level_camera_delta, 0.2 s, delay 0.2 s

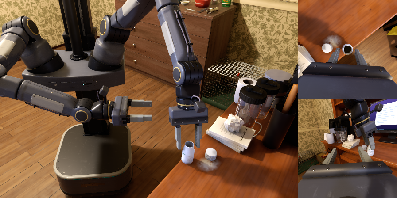R 0 489 620, 100 0 0, 0 0 -100, 70. L 124 528 500, 5 93 -37, -99 0 -12, 49. Camera 591, 0 58 82, 100 0 0

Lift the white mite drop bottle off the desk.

R500500500 L500516493500500500500
